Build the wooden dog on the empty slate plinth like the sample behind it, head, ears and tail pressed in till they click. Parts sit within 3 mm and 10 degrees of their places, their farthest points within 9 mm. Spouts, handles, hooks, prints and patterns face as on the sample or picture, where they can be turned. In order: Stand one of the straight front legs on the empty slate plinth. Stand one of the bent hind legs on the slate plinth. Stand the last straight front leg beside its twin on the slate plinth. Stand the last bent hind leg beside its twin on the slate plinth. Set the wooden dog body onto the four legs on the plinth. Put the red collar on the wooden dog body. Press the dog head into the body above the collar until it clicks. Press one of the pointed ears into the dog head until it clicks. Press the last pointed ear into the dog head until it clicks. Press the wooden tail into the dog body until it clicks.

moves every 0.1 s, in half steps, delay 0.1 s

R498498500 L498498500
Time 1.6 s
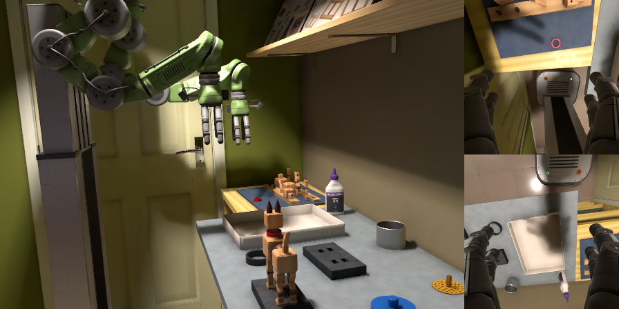C509 R486538561500600500492500600126t518426647i518574647m482574647r482426647e414503551 L508552653500600500509500400126t518574647i518426647m482426647r482574647e433504651

R498502500 L498502500
R498514500e500516500 L498514500e500516500
R498530500e500532500 L498530500e500532500
R498544500e498544500 L498544500e498544500
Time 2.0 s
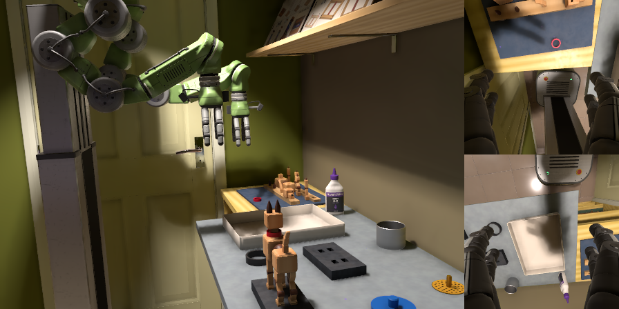C509 R486540561500600500492500600126t518426647i518574647m482574647r482426647e415504551 L508554653500600500509500400126t518574647i518426647m482426647r482574647e433505651

R498554500e498554500 L498552500e498548500
R496554500e498554500 L498552500e498550500
R498548500e500550500 L498548500e498550500
R498546500e500546500 L498544500e500548500
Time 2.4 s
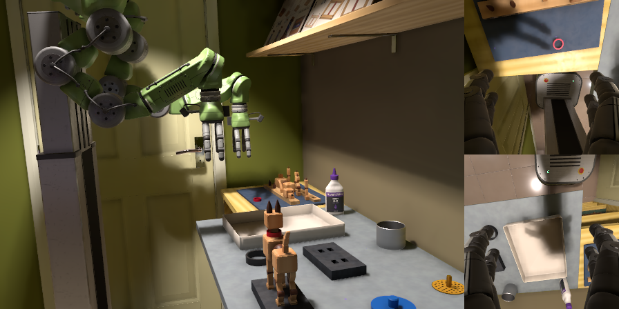C509 R486551561500600500492500600126t518426647i518574647m482574647r482426647e414514551 L508565653500600500509500400126t518574647i518426647m482426647r482574647e433515651

R498546500e500548500 L498546500e498548500
R496548500e500548500 L498548500e500548500
R498546500e500548500 L498546500e500548500
R498546500e500546500 L498544498e500548500
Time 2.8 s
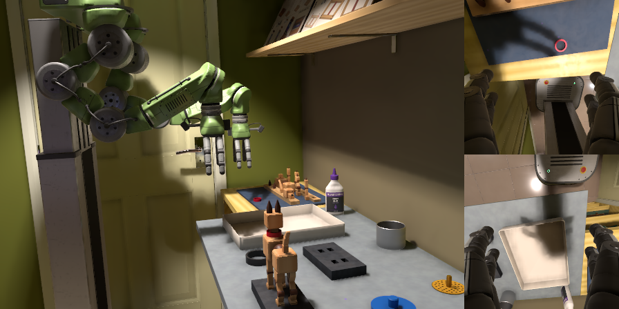C509 R485561561500600500492500600126t518426647i518574647m482574647r482426647e414524551 L508575653500600500508500400126t518574647i518426647m482426647r482574647e433525651

R498538500e500540500 L498538498e500544500
R498526500e500530500 L498526500e502534500
R498510500e502516500 L498512500e502518502
Re500506500 L498502500e500506500
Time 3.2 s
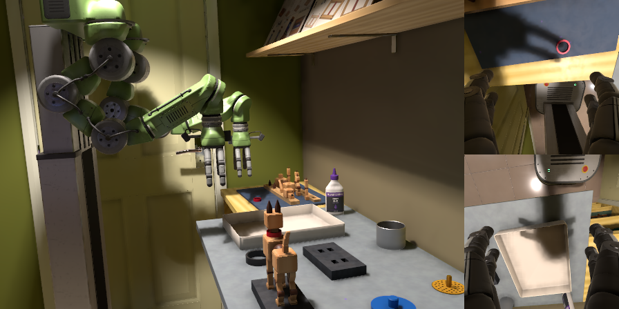C509 R486568561500600500492500600126t518426647i518574647m482574647r482426647e414532551 L508582653500600500508500400126t518574647i518426647m482426647r482574647e433534651

Le500500500
hold
hold
B500500499
B503498492
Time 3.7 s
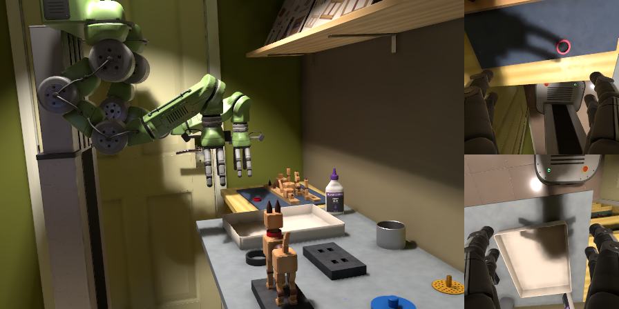C509 R486568561500600500492500600126t518426647i518574647m482574647r482426647e415533551 L508582653500600500508500400126t518574647i518426647m482426647r482574647e433535651

B508494478
B514490461
B519486447
R504504494 B523483436
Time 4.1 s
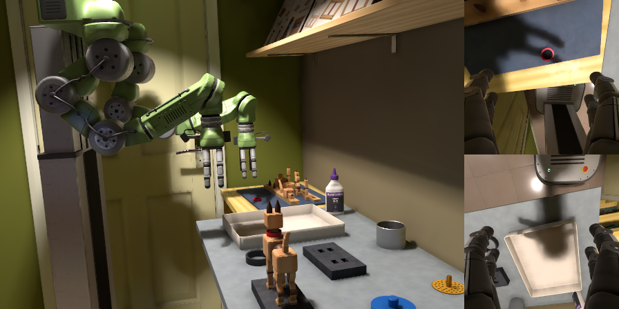C509 R486567552500600500499500600126t518426647i518574647m482574647r482426647e415533548 L515582643500600500501500400126t518574647i518426647m482426647r482574647e439535647

B525481429
B526480426
B525480427
B523482432
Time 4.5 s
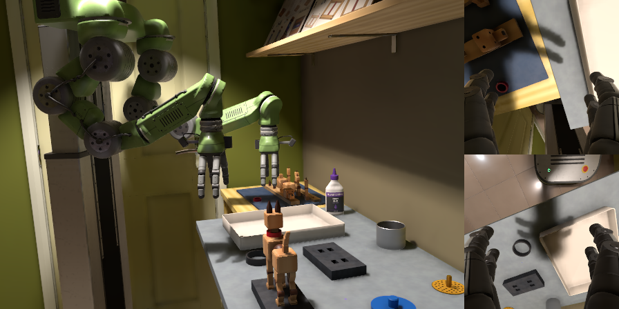C509 R486568527500600500519500598126t518426647i518574647m482574647r482426647e415533538 L533582610500600500481500402126t518574647i518426647m482426647r482574647e458535631

B520484441
B517488453
B511492468
B505496484
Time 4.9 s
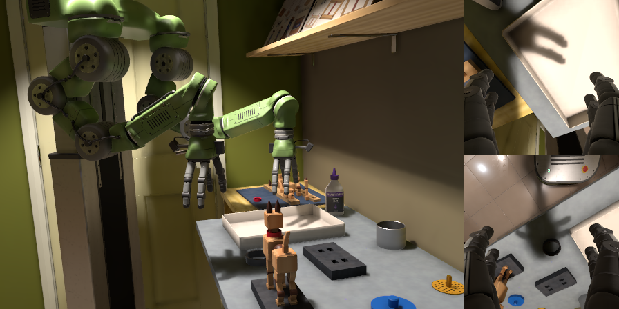C509 R481568508500600501535500594126t518426647i518574647m482574647r482426647e413533530 L541582582500600501465500406126t518574647i518426647m482426647r482574647e471535614

hold
hold
hold
hold
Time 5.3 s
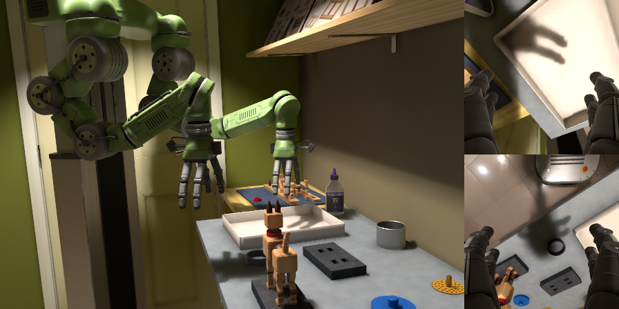C509 R480568507500600500536500593126t518426647i518574647m482574647r482426647e412533529 L541582580500600500464500407126t518574647i518426647m482426647r482574647e472535611

hold
hold
hold
hold
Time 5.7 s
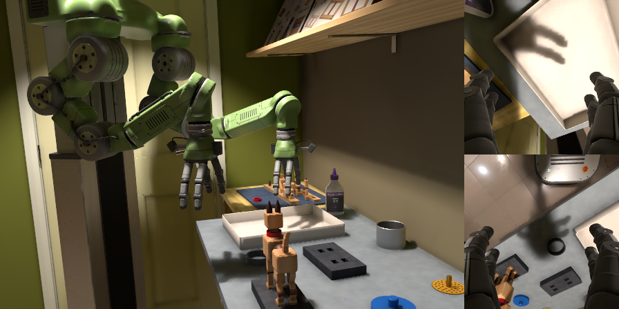C509 R481568506500600500536500593126t518426647i518574647m482574647r482426647e412533529 L542582580500600500464500407126t518574647i518426647m482426647r482574647e473535611

E501500
E514499
E541496
E576493
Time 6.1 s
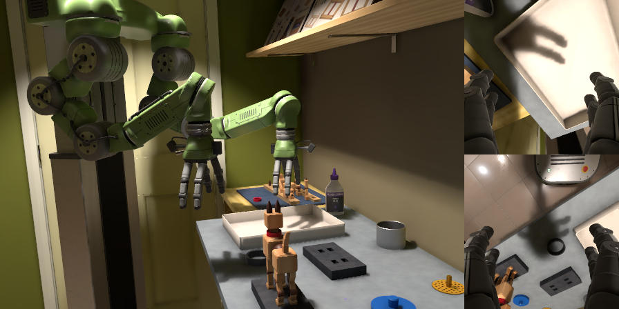C509 R480568507500600500536500593126t518426647i518574647m482574647r482426647e412533529 L541582580500600500464500407126t518574647i518426647m482426647r482574647e473535611

E604491
E617490
E610490
E584493
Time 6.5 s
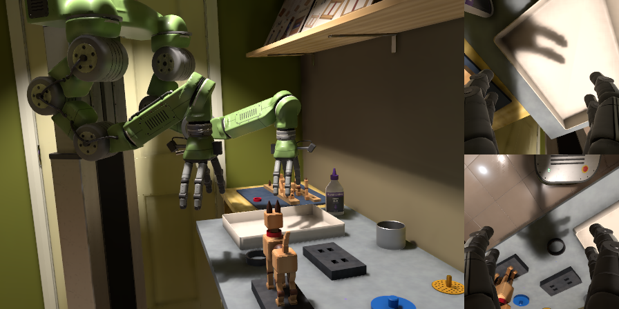C509 R481568506500600500536500593126t518426647i518574647m482574647r482426647e412533529 L542582580500600500464500407126t518574647i518426647m482426647r482574647e473535611

hold
hold
hold
hold
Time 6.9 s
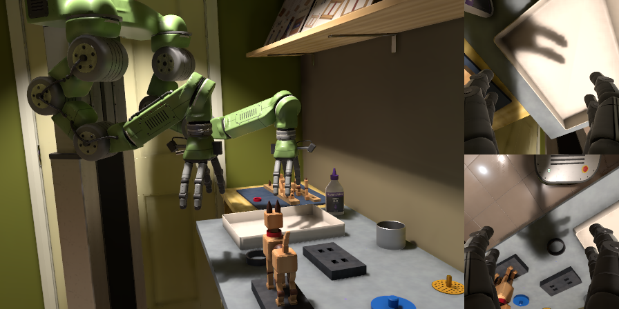C509 R481568506500600500536500593126t518426647i518574647m482574647r482426647e413533529 L542582580500600500464500407126t518574647i518426647m482426647r482574647e473535611

hold
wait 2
R516498501500490500500 L504490511500492500500t500495500i500505500m500505500r500495500
R536496503500480500500 L512480525500480500500t500489500i500511500m500511500r500489500
R561494502500468500500 L527478548500464500500t500488500i500512500m500512500r500488500
